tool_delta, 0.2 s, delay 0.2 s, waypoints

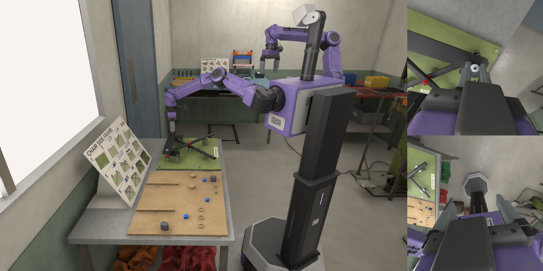R 388 238 1455, 0 100 0, 88 0 47, 94. L -193 592 1402, 0 100 0, -17 0 99, 20. Base. Camera 702, 0 41 91, 100 -1 0

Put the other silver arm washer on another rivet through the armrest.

R500500500 L500500512500500499480 B500500500
